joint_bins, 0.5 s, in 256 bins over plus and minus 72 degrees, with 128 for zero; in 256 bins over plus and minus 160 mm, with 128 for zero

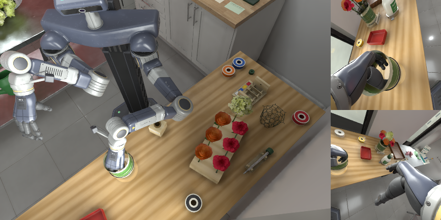R joints -49 99 35 88 -73 -115 -30, 481 -114 1234, 0 0 -100, 100 0 0, 96, tips 15 -12 123, 21 106 124, 4 106 125, -13 107 122, -28 104 102. L joints 33 77 -67 89 63 -89 34, 541 115 988, -19 0 -98, -95 26 19, 40, tips 14 -18 124, 21 -76 126, 5 -69 125, -10 -40 66, -21 -39 60. Torso joints 548. Base. Camera 776 408 1938, -47 -9 -88, -9 99 -6

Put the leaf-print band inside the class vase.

128 128 128 128 128 128 128 255 128 128 128 128 128 128 128 128 128 128 128 128 128 128 128 132 118 123 131 120 136 127 119 128 128 128 128 128 128 128 128 128 128 128 128 128 128 128 128 128 128 128
